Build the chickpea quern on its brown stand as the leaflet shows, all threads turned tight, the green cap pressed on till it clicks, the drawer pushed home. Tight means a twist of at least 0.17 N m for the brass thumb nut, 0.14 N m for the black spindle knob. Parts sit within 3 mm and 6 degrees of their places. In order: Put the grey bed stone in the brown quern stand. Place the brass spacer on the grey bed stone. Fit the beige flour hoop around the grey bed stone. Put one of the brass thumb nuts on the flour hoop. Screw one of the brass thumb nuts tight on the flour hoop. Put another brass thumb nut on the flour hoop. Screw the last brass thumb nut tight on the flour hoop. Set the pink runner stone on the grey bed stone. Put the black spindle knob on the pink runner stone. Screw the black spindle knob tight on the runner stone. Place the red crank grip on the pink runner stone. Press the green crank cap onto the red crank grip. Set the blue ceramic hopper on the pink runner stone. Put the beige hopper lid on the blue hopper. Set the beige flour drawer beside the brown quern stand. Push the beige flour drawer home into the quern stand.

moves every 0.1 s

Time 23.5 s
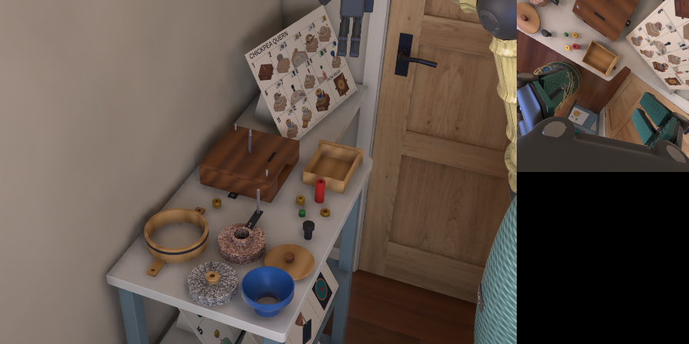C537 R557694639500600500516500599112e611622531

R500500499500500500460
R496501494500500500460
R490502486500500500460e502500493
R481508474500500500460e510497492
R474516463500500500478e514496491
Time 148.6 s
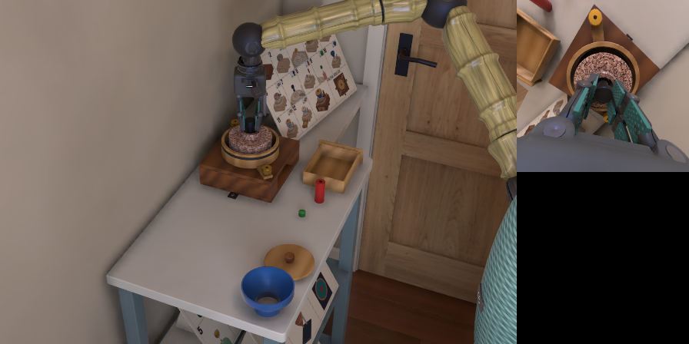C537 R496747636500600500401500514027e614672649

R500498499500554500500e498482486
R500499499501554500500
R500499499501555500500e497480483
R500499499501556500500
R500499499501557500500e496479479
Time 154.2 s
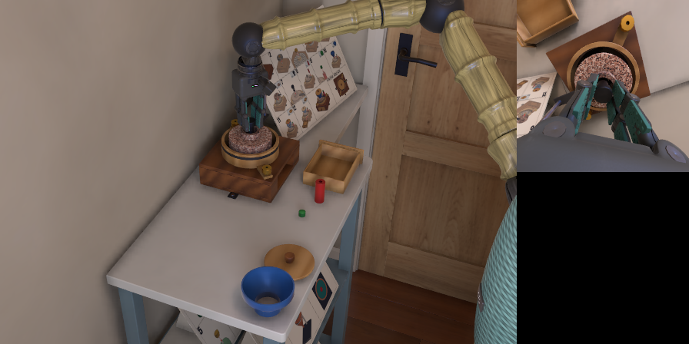C537 R496747636500600500407500464026e614676652

R500500499500554500500e500484489
R500500499500555501500
R500500499500554501500e499483487
R500500499501554500500
R500500499501554500500e497481484
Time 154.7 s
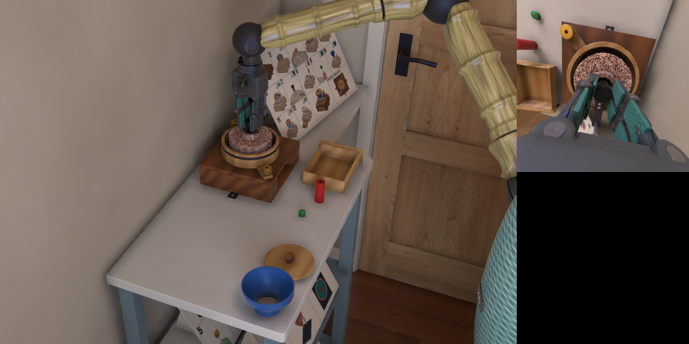C537 R496747636500600500420500560027e614666645

R500500499501554500500
R500500499501555500500e496480481
R500500499501556500500
R500500499501557500500
R500500499501557500500e492478473
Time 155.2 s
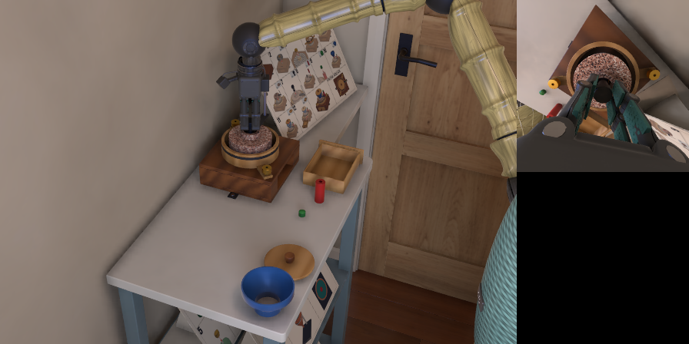C537 R496747636500600500501500600027e611655634

R500500499500557500500
R500500499500557500500
R500500499501557499500e488480467
R500500499501557499500
R500500499500557500500
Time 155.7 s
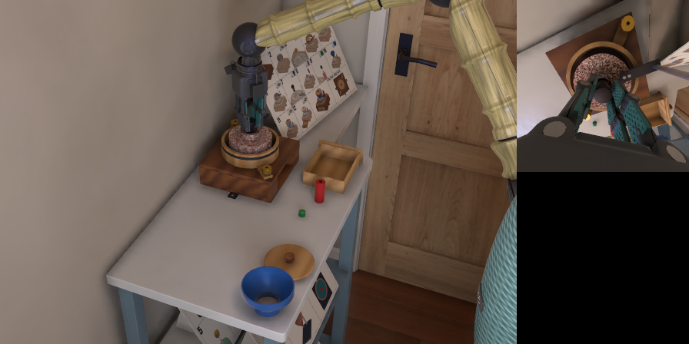C537 R496747636500600499593500537027e606644618

R500500499500556499500e484484462
R500500499501556499500
R500500499501557499500e482488459
R500500499501557499500
R500500499501557499500e480493458
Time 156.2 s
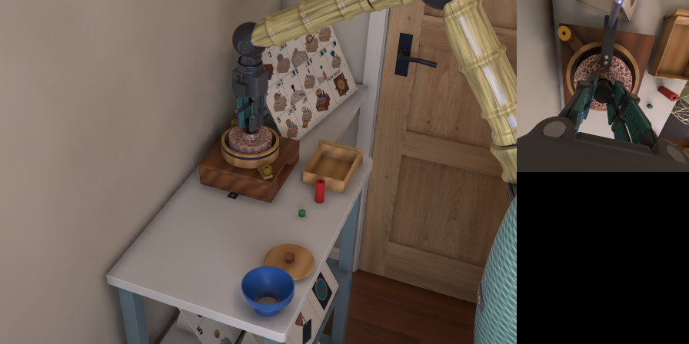C537 R496747636499600499577500436026e597637597

R500500499501546499511
R500500499500524499500
hold
hold
R500500500501488500500
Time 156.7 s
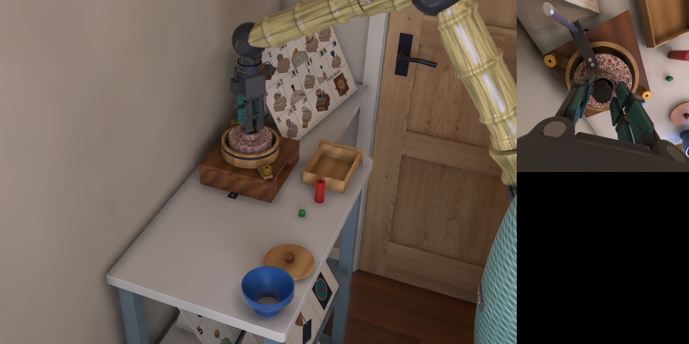C537 R496748636500600499543499410038e593636588

R500499499501466500500
R501499499500450500500e518505537
R501500501499444500500
R500500501500443500500e518511542
R499499499500443500500
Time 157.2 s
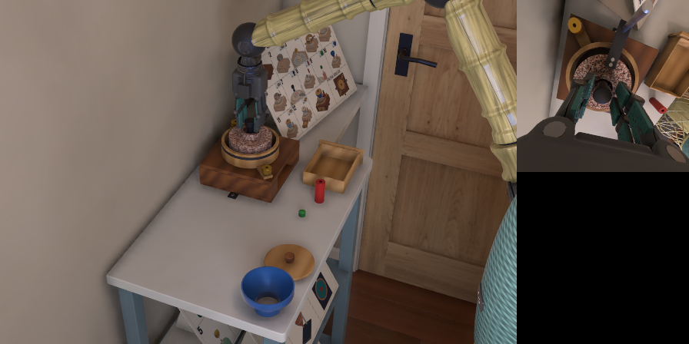C537 R496748636500600500597500474038e601639605

R500499498500443500500e515515539
R501500499500443500500
R500501500500443500500e513519536
R500500500500443499500
R500499500500444499500e509522533
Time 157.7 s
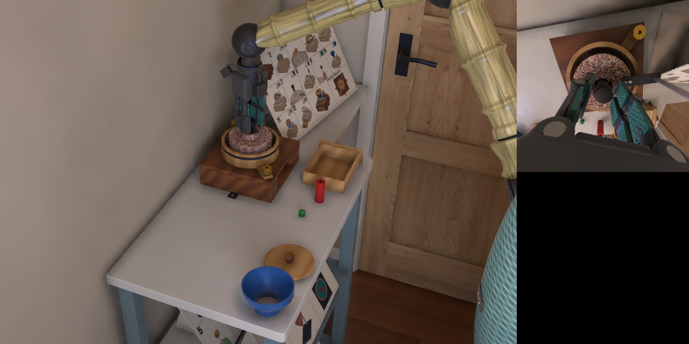C537 R496748636500600500568499573038e608648625

R500499499500444500500
R500500499499443500500
R500500499500443499500e506523526
R500500499500444500500
R500500499499445500500
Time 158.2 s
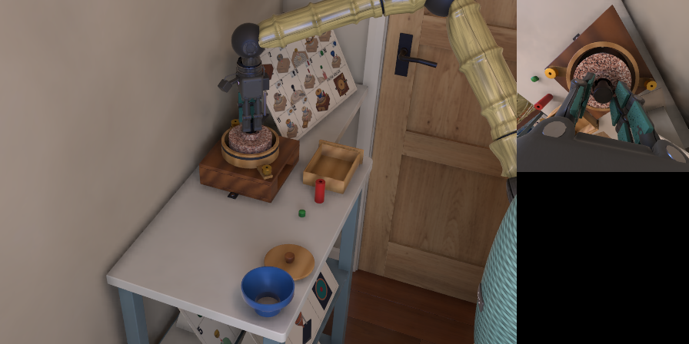C537 R496747635500600501479499598038e613660640

R500500500500446500500e503521519
R500500499500446500500
R500500499500446500500e502520516
R500500499500446500500
R500500499500446499500e501519514
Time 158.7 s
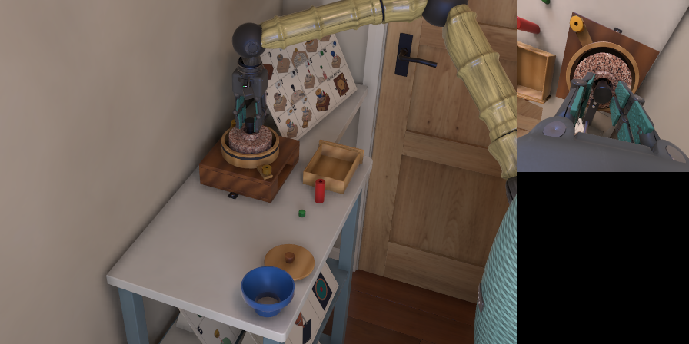C537 R496747636499600500406499533038e614671649

R500499499500446499500
R500500499500446500500
R500500499500447500500e501516510
R500500499500449500462
R500500500500465500500
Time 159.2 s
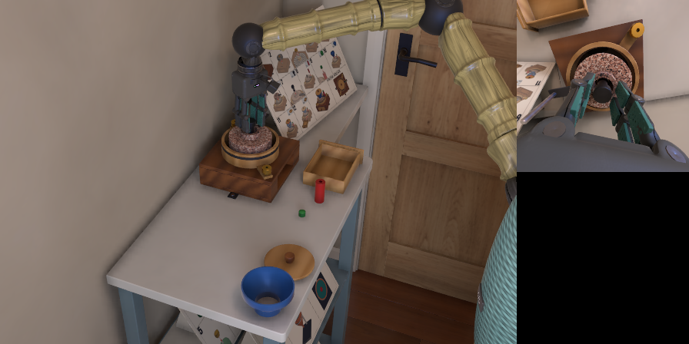C537 R496747635500600500422500438038e614679654

R500499499500486500500
hold
hold
hold
R500499499500522500500
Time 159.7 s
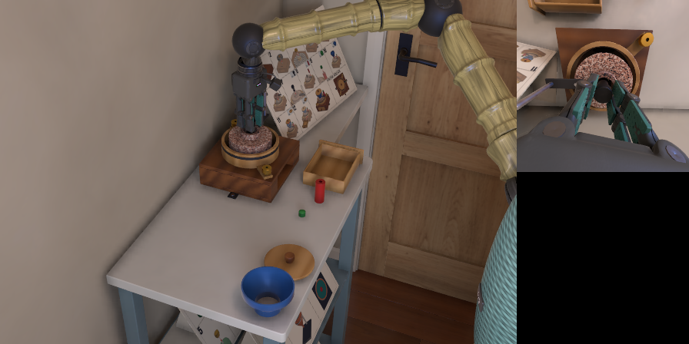C537 R496748636500600500434500425027e614680655

R500499499500544500500e500490494
R500499498500552500500
R500499499500553500500
R500499498500554501500e500484490
R500499498501555500500
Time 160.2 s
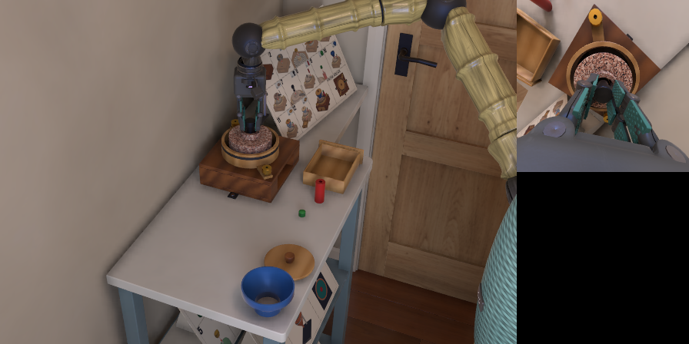C537 R496748636500600500401500514027e614673650

R500499499500555500500e499483487
R500499498500554500500
R500499499501554500500e498481484
R500499499501554500500
R500499499501555500500
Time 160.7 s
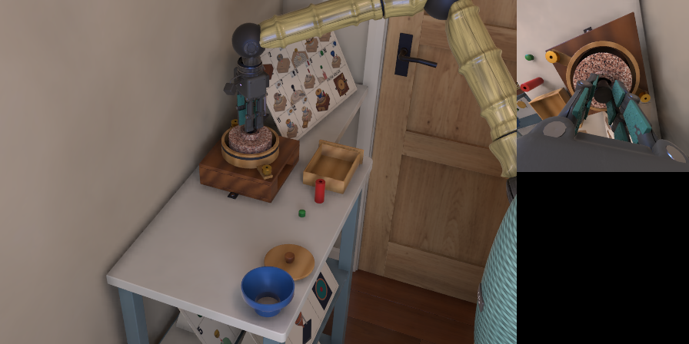C537 R496748636500600500460500592027e613663642

R499499499501556500500e495478478
R499499499501557500500
R499499499501557500500e494478474
R500499499501557500500
R500499499501557500500
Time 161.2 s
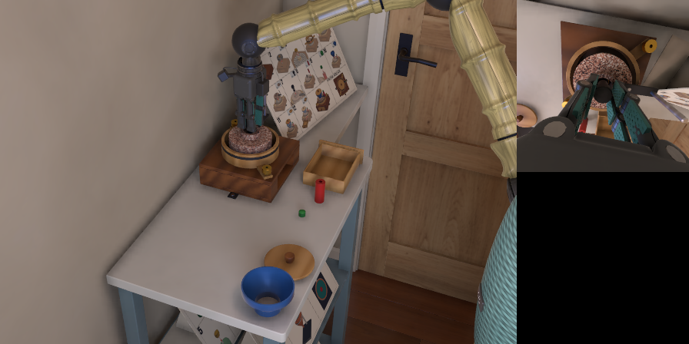C537 R496748636500600499561500579027e610651629

R500499499501557500500e489479467
R500499499501557500500
R500499499501557500500e487482465
R500499499501557499500
R500499499500547500511
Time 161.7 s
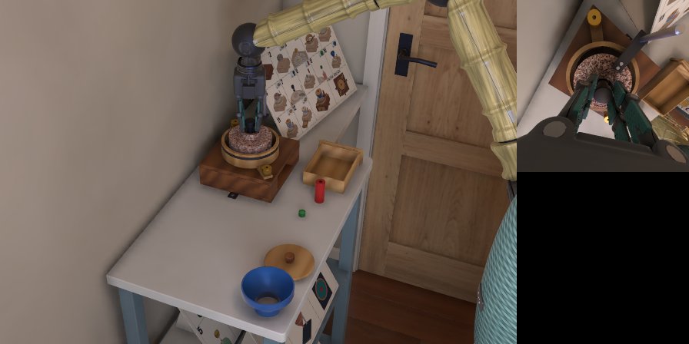C537 R496748636500600499599500486027e603641611

R500499499500525500500
hold
hold
R500500500501493500500
R500500499501480500500e506505514
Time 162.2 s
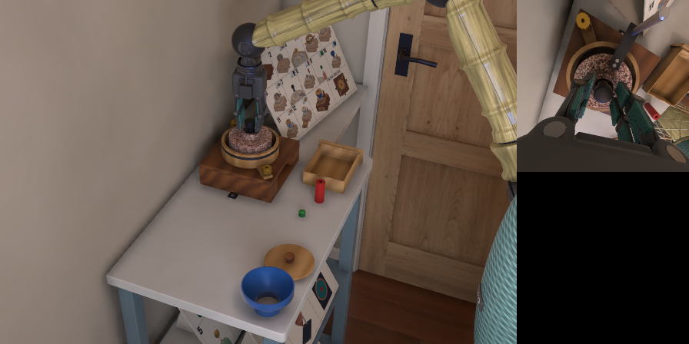C537 R496748635500600500598500481038e602640607

R501499499500469500500
R501500501500466499500
R500500500500472499462
R499500498500485500500
hold
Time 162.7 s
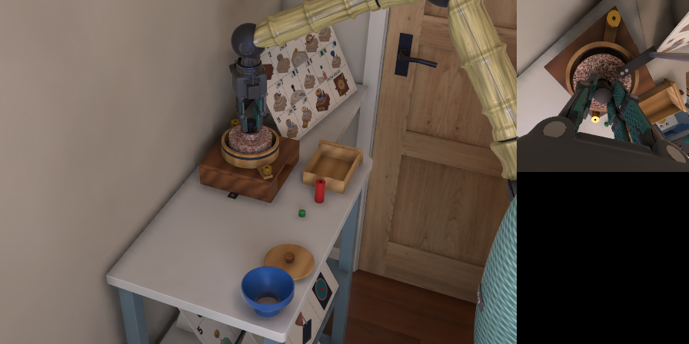C537 R496748636501600500597499525027e605643615

R500499499
R500499499500506500500e500500500
R500499499500519500500
R500499499500529500500
R500499499500533500500
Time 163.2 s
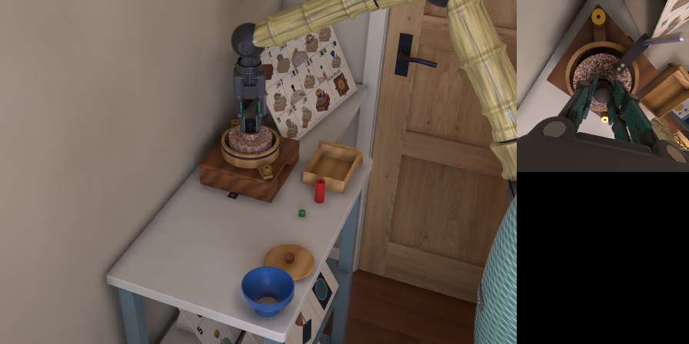C537 R496748636501600500600499496027e604642612

R500499499500528501500
R500499499500515501500e498496491
R500499499500505500500
hold
hold
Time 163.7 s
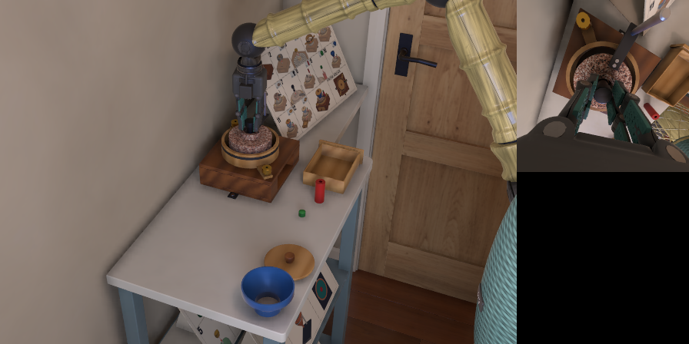C537 R496748636500600499598500478026e602640607

R500499499501523500500
R500499499500545500500e487491469
R500499498501553500500
R500500499501550500500e483493465
R500500499500532500500
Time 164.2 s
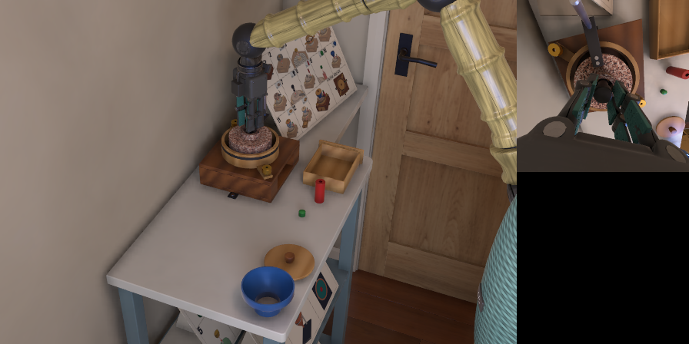C537 R496748636500600500561500421028e596636593

hold
hold
hold
R500500499500501500512
hold
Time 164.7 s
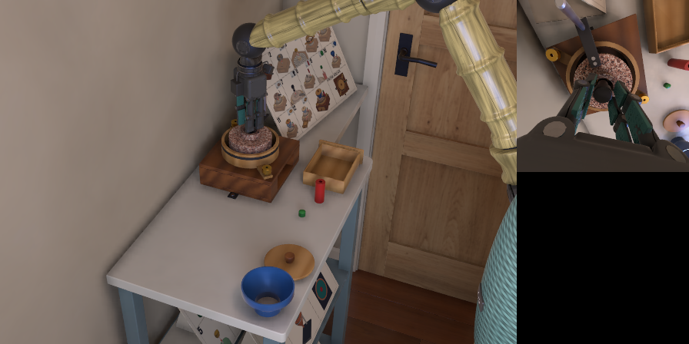C537 R496748636500600500552500415038e595636591

hold
hold
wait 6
R500488500
R502477499500499500505
R510474493500497500500
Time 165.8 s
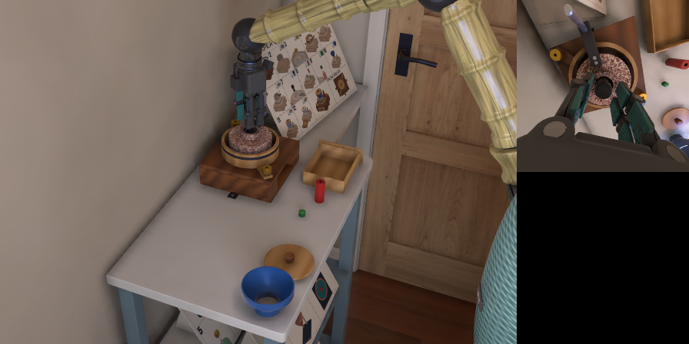C537 R496743636500600500553500415039e597635591

R519481486500495499500
R531496478500492500500e529483493
R541511472500490500500e535482494
R547521469500488500500e534484495
R546526468500488499500e530486496
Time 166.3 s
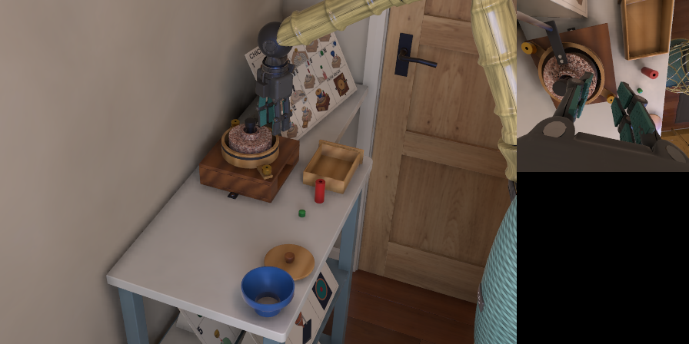C537 R514743624499600500565500424044e612626587

R544530469500489499500e525490497
R543532471500489499500e522492498
R542533471500489500500e517494500
R538533473499490500500e512496500
R529529479499492499500e505499501
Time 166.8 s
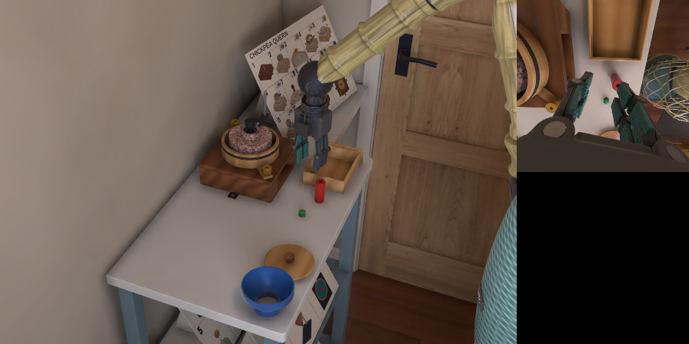C537 R536761607499600500580501439044e623622585

R519523487500495499500e500501502
R510512494e499500502
Re499500501
R500499499
hold
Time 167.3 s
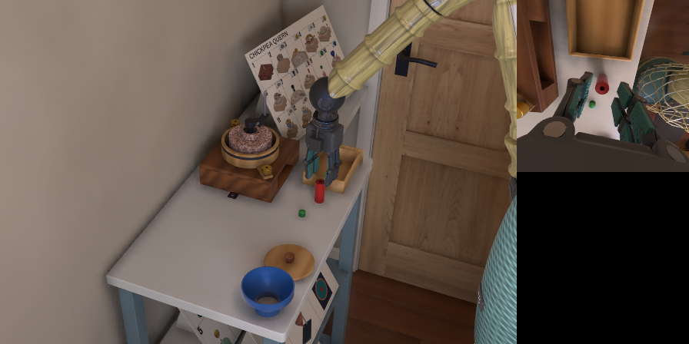C537 R542767604500600500582500443044e623622586

hold
hold
R500509499500499500500
R500518500
R499522500499500500500
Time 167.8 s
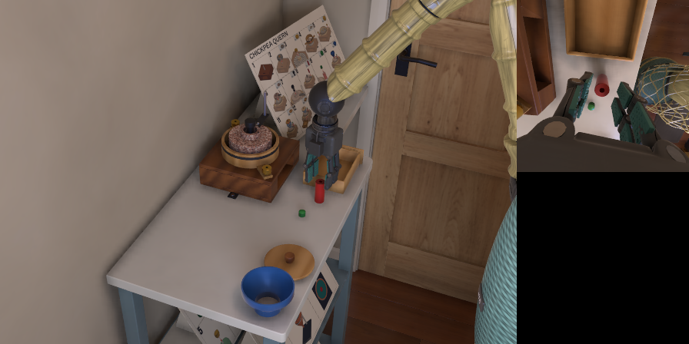C537 R542771604500600500583500444044e620623586

R499518500
R500510500500500501500
hold
hold
hold
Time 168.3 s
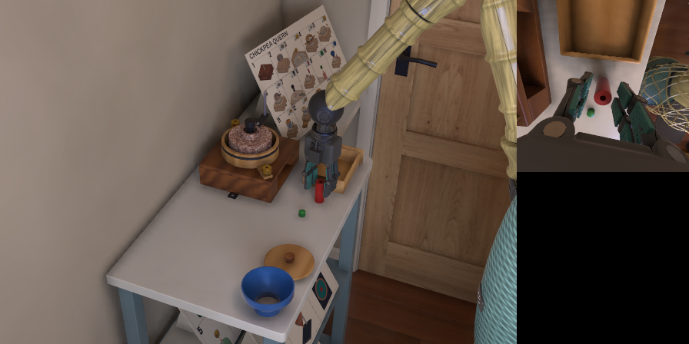C537 R541776604499600499583500444044e616625588

R500500500500500500460
R500500499500500500460
R500500499500500500462
hold
hold
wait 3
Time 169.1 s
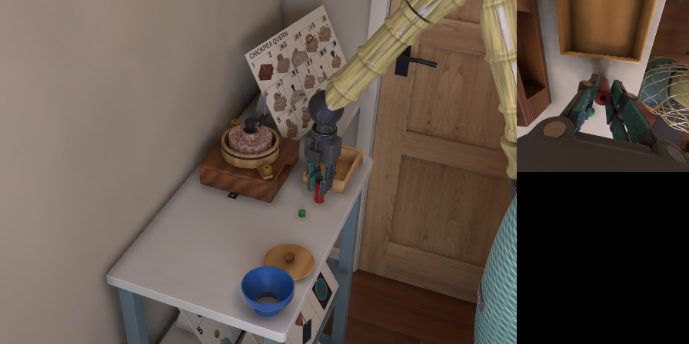C537 R541776604499600499583500444022e616625588

R499489502
R497478505e516495501
R491467514e519496505
R484460524e517498508
R479457532e513500511
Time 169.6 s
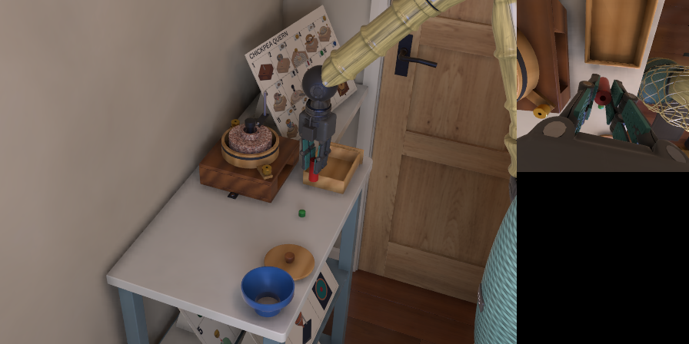C537 R536761612499600499583500444022e624623589

R477457536e508502512
R475458538e502504512
R474459538e497506512
R473461539e494507513
R473462540e490509514
